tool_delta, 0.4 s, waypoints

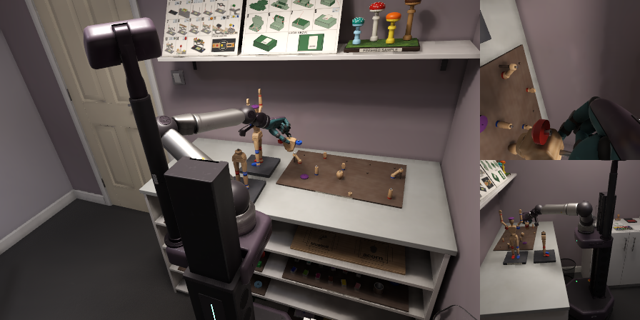R 151 629 1243, 67 69 -28, 40 -1 92, 15, tips 15 25 124, 15 67 125, 6 45 63, -10 42 56, -22 41 51. Base. Camera 859, -5 50 87, 99 10 0

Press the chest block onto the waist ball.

R558409361500501500485t501518495i502484495m500500500r500500500l500500500 B500500500
